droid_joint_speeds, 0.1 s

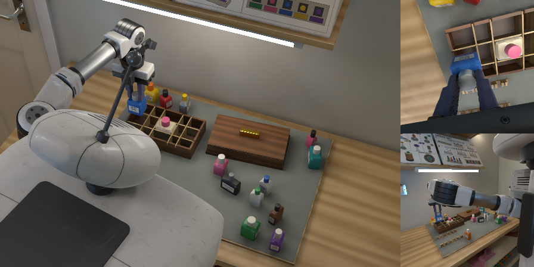R joints -81 107 89 86 73 92 -14, 690 331 154, 0 0 -100, 15 -99 0, 24. Torso joints 621. Base. Camera -230 -414 1303, 58 33 -75, 51 -86 1

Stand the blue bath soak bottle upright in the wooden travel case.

[-0.01, -0.09, 0.09, 0.09, 0.08, -0.11, -0.05, 1.00, -0.001, 0.000, 0.000, 0.00]
